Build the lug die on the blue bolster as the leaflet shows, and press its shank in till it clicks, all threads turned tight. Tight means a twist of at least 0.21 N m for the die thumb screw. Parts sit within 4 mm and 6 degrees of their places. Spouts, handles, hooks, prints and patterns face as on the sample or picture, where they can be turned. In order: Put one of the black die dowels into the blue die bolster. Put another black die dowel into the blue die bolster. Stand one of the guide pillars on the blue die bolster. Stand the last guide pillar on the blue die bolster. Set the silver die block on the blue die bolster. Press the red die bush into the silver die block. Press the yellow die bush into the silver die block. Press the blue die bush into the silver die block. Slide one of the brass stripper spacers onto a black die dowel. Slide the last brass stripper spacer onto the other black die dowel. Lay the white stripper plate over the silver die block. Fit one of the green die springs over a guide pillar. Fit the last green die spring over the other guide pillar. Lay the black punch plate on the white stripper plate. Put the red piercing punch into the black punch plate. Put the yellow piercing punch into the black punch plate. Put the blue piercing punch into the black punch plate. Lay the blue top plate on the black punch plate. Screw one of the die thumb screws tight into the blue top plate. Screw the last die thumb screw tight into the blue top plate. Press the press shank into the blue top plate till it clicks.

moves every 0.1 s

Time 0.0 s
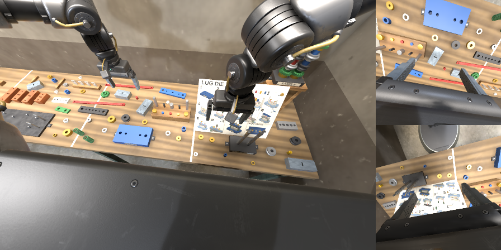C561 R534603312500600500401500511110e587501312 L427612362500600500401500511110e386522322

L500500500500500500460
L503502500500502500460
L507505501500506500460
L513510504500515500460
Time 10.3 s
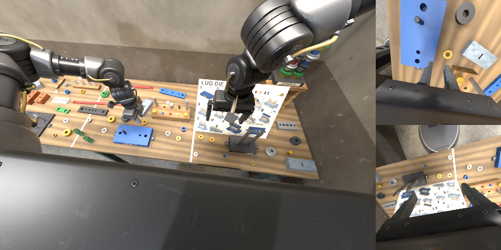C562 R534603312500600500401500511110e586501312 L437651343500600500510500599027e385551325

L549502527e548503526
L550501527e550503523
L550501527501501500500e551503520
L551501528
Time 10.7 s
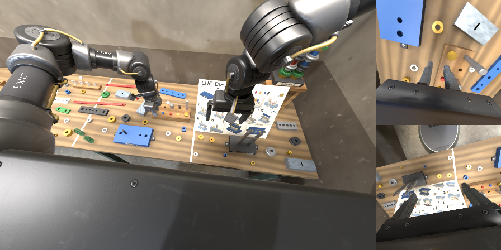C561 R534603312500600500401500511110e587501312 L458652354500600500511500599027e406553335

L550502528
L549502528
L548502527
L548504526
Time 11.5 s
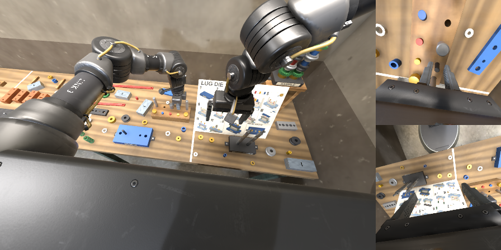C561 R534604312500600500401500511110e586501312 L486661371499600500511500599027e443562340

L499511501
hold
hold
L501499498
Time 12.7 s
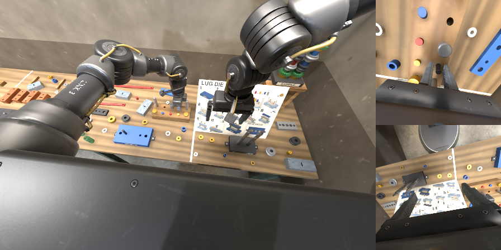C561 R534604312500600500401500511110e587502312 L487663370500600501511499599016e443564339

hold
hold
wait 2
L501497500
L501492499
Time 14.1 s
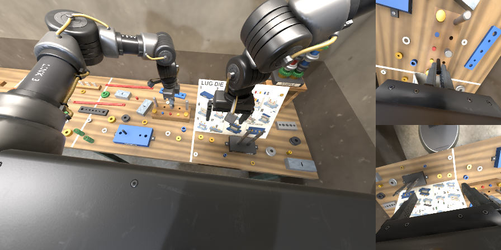C561 R534603312500600500401500511110e587501312 L477639362500600502511498599010e425547340

L456497464e450494491
L457501464e452497489
L457502465
L457502465
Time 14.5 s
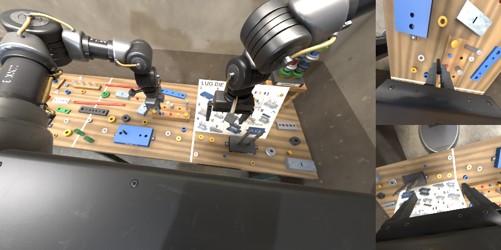C561 R534604312500600500401500511110e587502312 L459639347500600502511498599010e405546335

L457503465
L457505465
L460510467
L462519469
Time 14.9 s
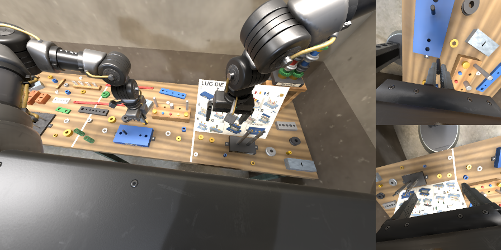C561 R534604312500600500401500511110e587502312 L442642333500600501511499599010e387548327

L470526475
L479530483
L489528491
L496521497e498512498
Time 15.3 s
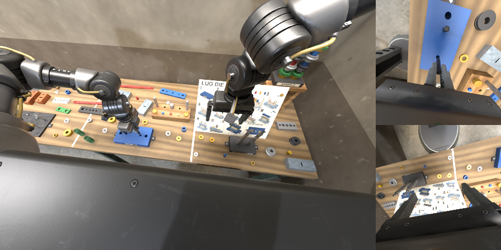C561 R534604312500600500401500511110e587502312 L433652325500600501511499599010e379556321

L500512499e502505501
L500505500
hold
hold
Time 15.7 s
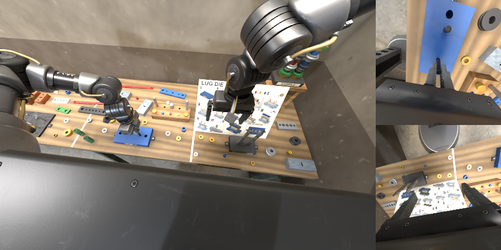C561 R534603312500600500401500511110e587501312 L432656325500600501511499599010e379558321

hold
hold
L501500500499500500500
L501501500
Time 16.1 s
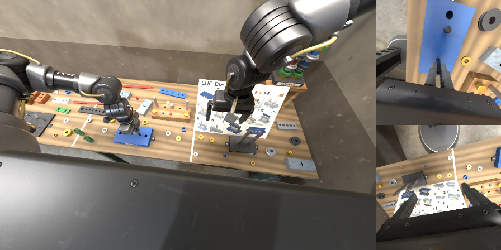C561 R534603312500600500401500511110e587501312 L432656325500600501511500599010e379557321

L501503500
L500506499
L500509500
L500511500
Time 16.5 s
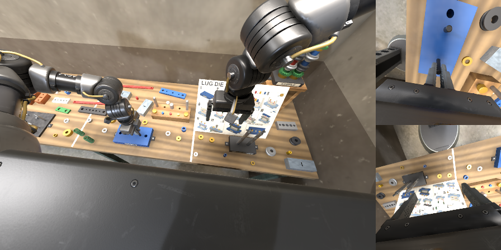C561 R534603312500600500401500511110e587501312 L432658325500600500511500599010e380559321

L499514500
L499517500
L499521500
L499523500
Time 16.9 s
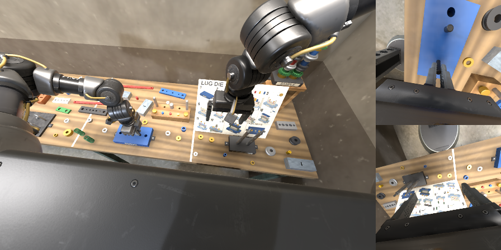C561 R534604312500600500401500511110e586502313 L432661326499600501511499599010e380561322

L499523500
L499519500
L499517500
hold
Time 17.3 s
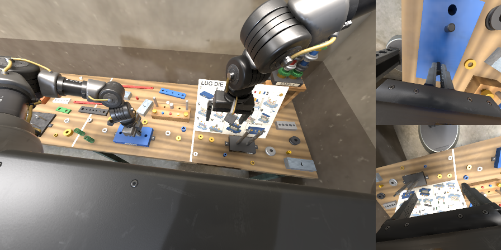C561 R534603312500600500401500511110e586502314 L432664326499600501511499599010e380563322

L499516500
L499513500
L499509500
L499505500
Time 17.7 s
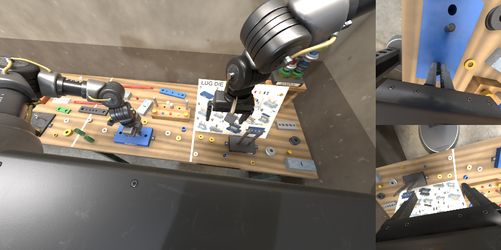C561 R534603312500600500401500511110e586502313 L432663326499600501511500599010e380563321

L499502500
L500501500
hold
hold
hold
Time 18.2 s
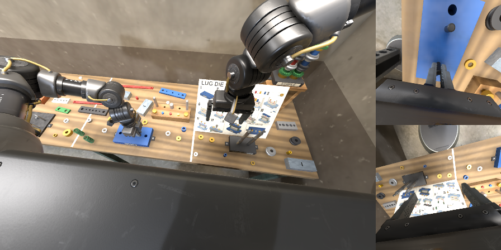C561 R534603312500600500401500511110e587501312 L432663325500600500511500599010e380563321

hold
L500501500500500500521
hold
hold
hold
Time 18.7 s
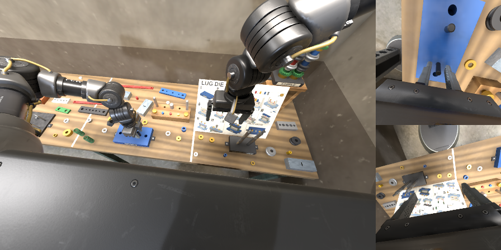C561 R534603312500600500401500511110e587501312 L432664325500600500511500599031e380563320

hold
hold
L500497500
L500491500
L501482502
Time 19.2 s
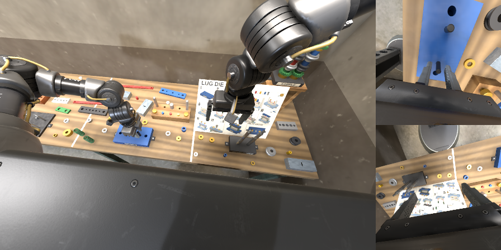C561 R534603312500600500401500511110e587501312 L432661325500600500511500599031e380562320

L502473505
L507471516e505478507
L513474531e515478513
L518478544e523481517
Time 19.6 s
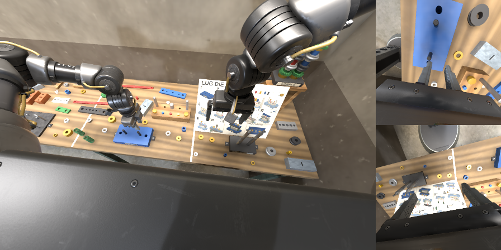C561 R534603312500600500401500511110e587501312 L436650334500600500511500599031e382554323

L520481550e525484517
L520483550e527487517
L519482550e529488516
L519482550e530488516
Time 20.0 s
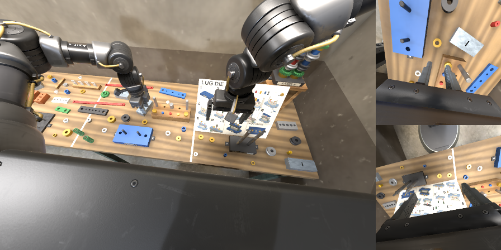C562 R534603312500600500401500511110e587501312 L443643352500600500511500599031e393547330

L520485550e534490516
L519496546
L516511540
L510528526
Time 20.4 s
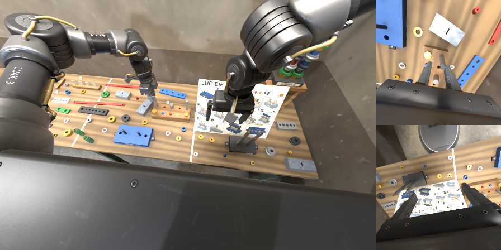C561 R534603312500600500401500511110e586501312 L451643373500600500511500599031e407547336

L504535512
L500533502
L498525499
L499514499
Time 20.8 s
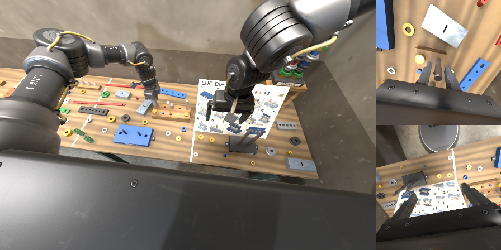C561 R534603312500600500401500511110e587501312 L451655374500600500511500599031e413556337

L500506499
hold
hold
hold
L500499500500501500468
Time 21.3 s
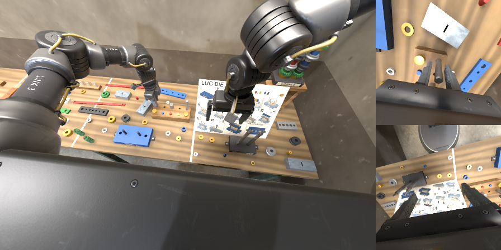C561 R534603312500600500401500511110e587501312 L451656374500600500511500599031e413557337

hold
L500500500500500500500
hold
L500499500
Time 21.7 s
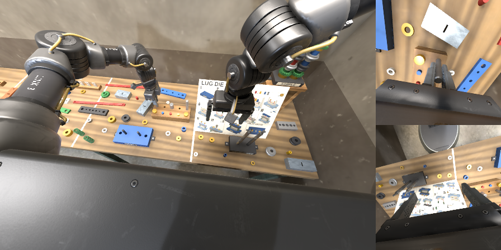C561 R534603312500600500401500511110e587501312 L451656374500600500512500599015e413557337

L500494500
L500487500
L500475500
L499465498
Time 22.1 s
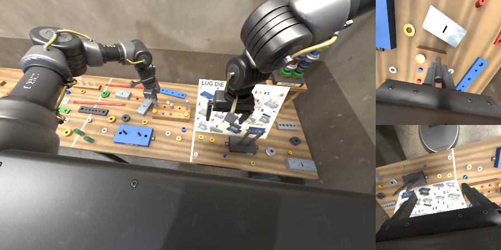C562 R534603312500600500401500511110e587501312 L451651374500600500512500599015e412554337

Re501500500 L494457494e484470496
L486456486e475468492
L474463475e465468486
L464475466e456474480
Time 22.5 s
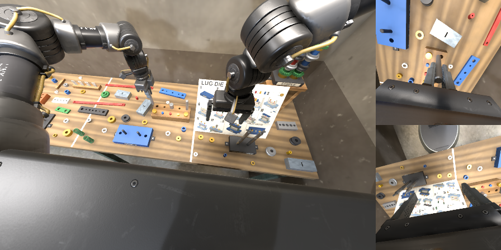C562 R534603312500600500401500511110e587501312 L447636370500600501512499599015e402541334

L458489461e452485476
L457497459e452494473
L458501459
L458501460
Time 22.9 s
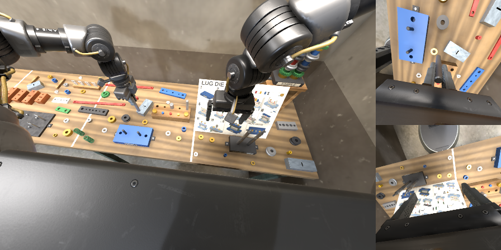C561 R534603312500600500401500511110e587501312 L429631353500600501512499599015e382537323

L458502460
L458505460
L459512461
L463521465
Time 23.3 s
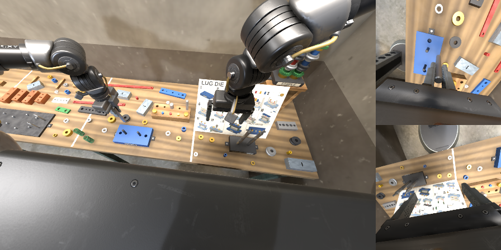C561 R534603312500600500401500511110e587501312 L412634336500600500512500599015e365541307

L473529473
L483531484
L492527492
L498518498
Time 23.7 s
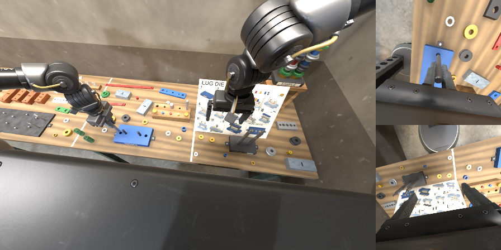C561 R534603312500600500401500511110e587501312 L404645329500600500512500599015e359548300

L500508500
hold
L500499499
hold
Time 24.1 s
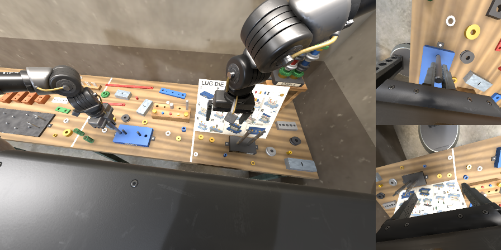C561 R534603312500600500401500511110e587501312 L403648328500600500512500599015e359549300

hold
L501500500
L501501500
L501502499
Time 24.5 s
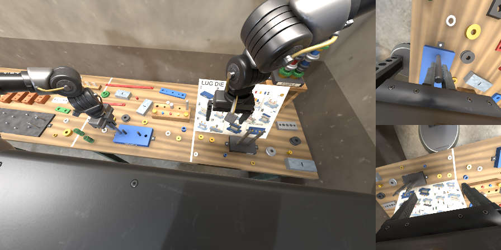C561 R534603312500600500401500511110e587501312 L403649328500600500512500599015e359549300

L500503499
L500506500
L500508500
L500512500
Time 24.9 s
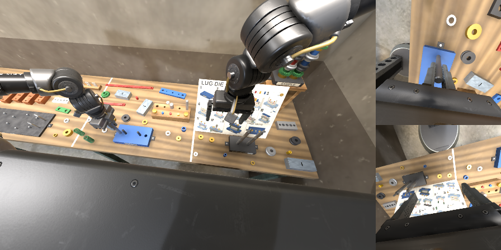C561 R534603312500600500401500511110e586501313 L403650329499600500512500599015e359550301

L500516500
L500519500
L499522500
L499525500499500498500
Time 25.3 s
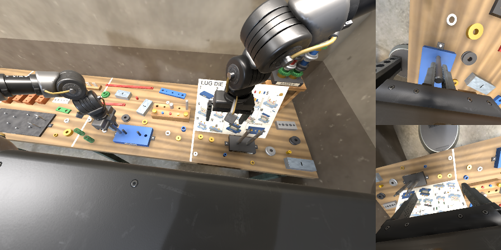C561 R534603312500600500401500511110e586502313 L403653329499600501512499599015e359552303

L499526500
L499524500
L499520499
hold
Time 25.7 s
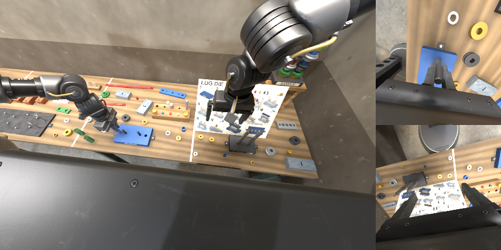C561 R534603312500600500401500511110e586502313 L403656329500600500512500599015e360553303

hold
L499512499
L499508499
L499504500
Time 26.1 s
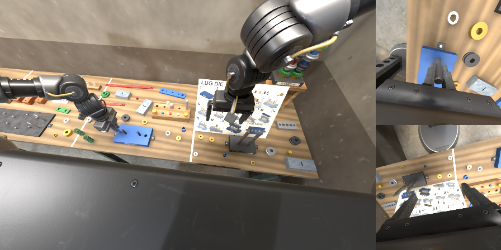C561 R534603312500600500401500511110e586501312 L403656329500600500512500599015e360553302

L499501500
hold
hold
L500500499
hold
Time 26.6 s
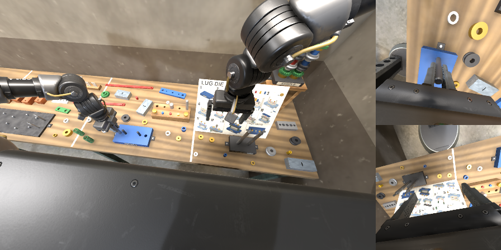C561 R534603312500600500401500511110e587501312 L403656328500600500512500599015e360553301

hold
L500501499500500500517
hold
hold
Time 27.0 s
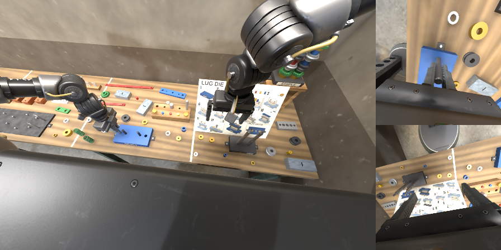C561 R534603312500600500401500511110e587501312 L403656328500600500512500599022e360553301

hold
L500500501
hold
L500497500
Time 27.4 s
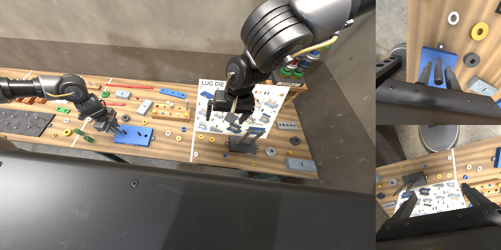C561 R534603312500600500401500511110e587501312 L403656328500600500512500599032e360553301

L500491500e500493500
L500482500
L500472500
L506466501
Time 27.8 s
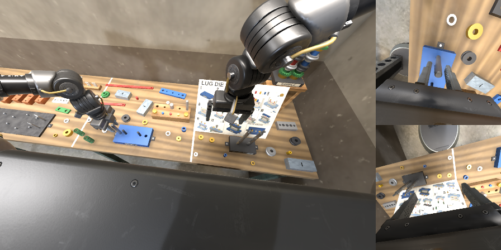C561 R534603312500600500401500511110e587502312 L403650328500600500512500599032e359550300

L516463506
L529469512
L541482517e529487535
L549493521e537490542
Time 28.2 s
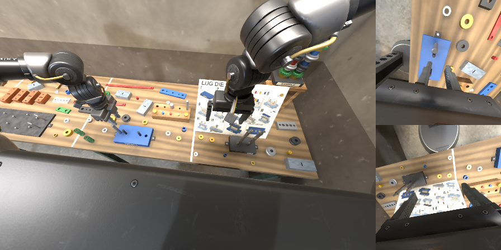C561 R534603312500600500401500511110e587502313 L414638333500600500512499599032e365544308

L552499522
L552501521500500499500
L552501520
L550501520500500499500
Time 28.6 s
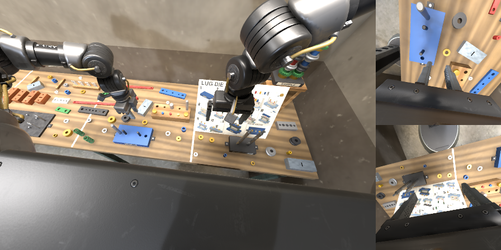C562 R534604312500600500401500511110e587502312 L435638341501600500512500599032e382543323

L551501521500500499500e548499528
L552502521
L551501521
L551501521500500499500
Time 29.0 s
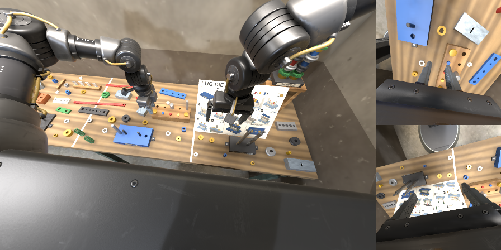C561 R534604312500600500401500511110e587502312 L453639349501600500511500599032e403544334

L551500521
L551501521
L550501521501500499500
L551501521e551501507
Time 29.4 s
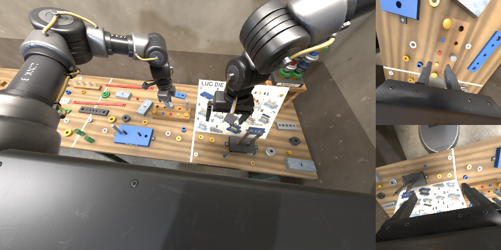C561 R534604312500600500401500511110e587502312 L477639359503600499511500599032e423546340

L551501521
L547507519
L539518515500500499500
L525530510
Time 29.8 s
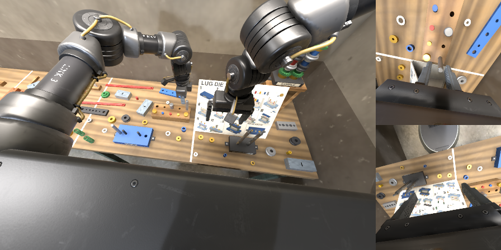C561 R534604312500600500401500511110e586502312 L496642367503600499511501599032e444549341

L510535505
L501533502
L498523500
L499513500
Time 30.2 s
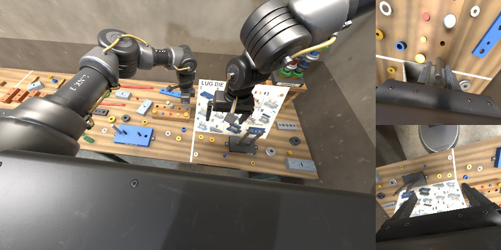C562 R534604312500600500401500511110e587502312 L499655368503600499511501599032e451558339

L500505500
hold
L500500499
hold
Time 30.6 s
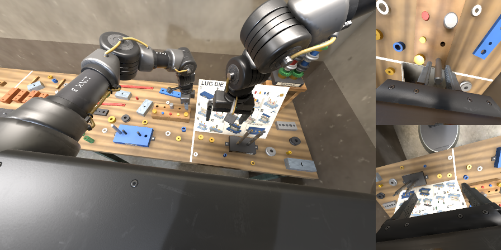C561 R534604312500600500401500511110e586502312 L499656369504600500511500599032e450559339

L499500500500500500468
hold
hold
hold
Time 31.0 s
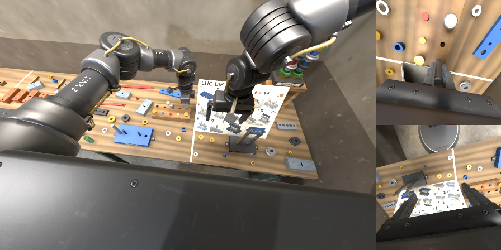C561 R534604312500600500401500511110e587502312 L499656369504600500511500599015e450559339

L500499499
L500494499
L500487500
L500477500
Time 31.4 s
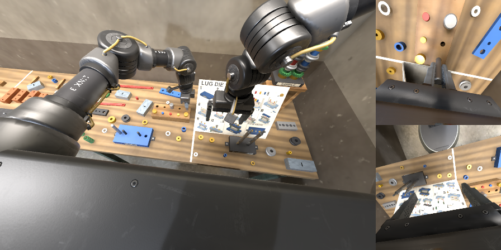C562 R534604312500600500401500511110e587502312 L499654368504600499511500599015e450557339

L499468499
L494458495e485469503
L487456490e476466503
L475463481
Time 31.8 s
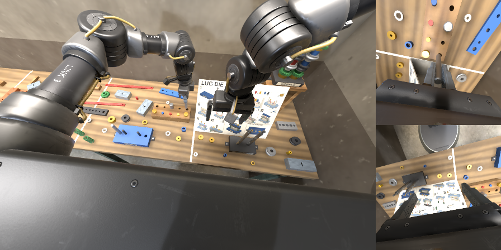C561 R534603312500600500401500511110e587501312 L496638367504600500511500599015e443546340

L465473473
L457485469e450482497
L455494467e452483495
L455500465e452491493
